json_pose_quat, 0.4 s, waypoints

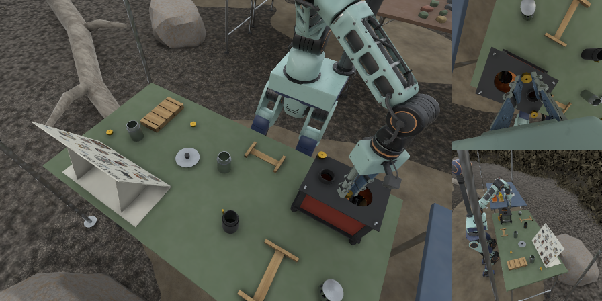R 440 317 247, 6 -1 -100, 67 -74 5, 25. Base. Camera 905 207 866, -50 -33 -80, -54 84 0
{"arm": {"position": [0.440, 0.317, 0.247], "rotation": [0.017, 0.933, 0.358, 0.023], "gripper": 0.025}, "base": [0.000, 0.000, 0.000]}

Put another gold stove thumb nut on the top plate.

{"arm": {"position": [0.438, 0.360, 0.255], "rotation": [0.083, 0.786, 0.613, 0.009], "gripper": 0.014}}
